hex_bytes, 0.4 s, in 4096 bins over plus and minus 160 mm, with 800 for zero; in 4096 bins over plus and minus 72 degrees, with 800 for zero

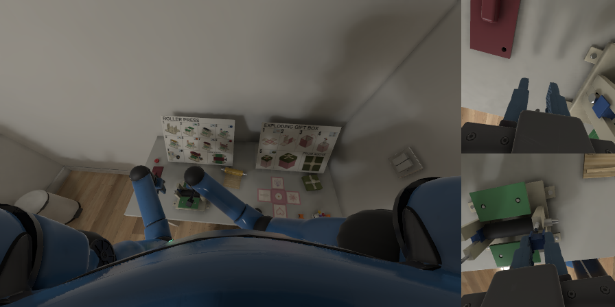R -148 748 257, -6 99 11, 99 7 -8, 20. L -382 821 272, 0 100 0, 100 0 6, 28. Base. Camera 882, 0 85 53, 100 0 0

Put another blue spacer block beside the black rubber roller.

7FC804837800800800FF6800800800800800800B48800800800
